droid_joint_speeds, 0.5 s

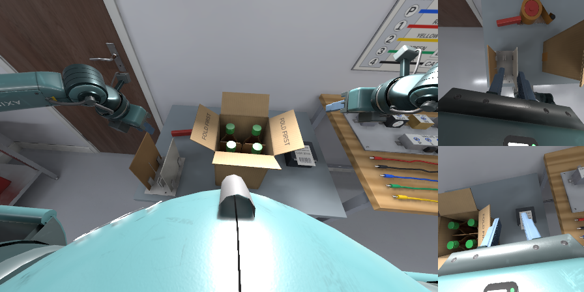R joints 80 78 -76 127 -120 65 51, 483 -304 397, 67 6 -74, 8 -100 -1, 44. L joints 109 69 -118 125 -105 63 45, 435 269 316, 35 -8 -93, -24 -97 -1, 28. Torso joints 482. Base. Head 5 52. Camera 104 6 682, 61 5 -79, 8 -100 0

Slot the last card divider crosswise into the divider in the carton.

[0.00, 0.00, 0.00, 0.00, 0.00, -0.01, 0.00, 0.60, -0.24, 0.15, -0.11, -0.17, -0.32, -0.18, 0.28, 0.74, 0.002, 0.000, 0.000, 0.000, 0.00, 0.00]
